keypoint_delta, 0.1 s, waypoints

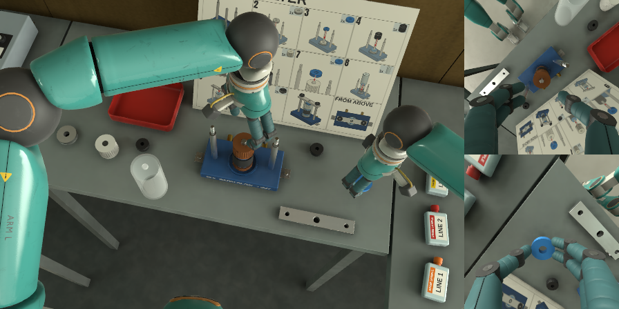R 273 849 321, -1 100 0, -84 0 -55, 30, tips 0 -24 145, 12 23 147, -12 23 147. L 25 706 376, -1 100 0, -54 0 84, 52, tips 0 35 145, 12 -34 147, -12 -34 146. Base. Camera 905, 0 91 41, 100 0 0

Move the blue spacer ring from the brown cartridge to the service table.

R518518496488500493512501509t500506499i500495499m500494499 L500500501496500502501500494t500501500i500500500m500499500 B500500500
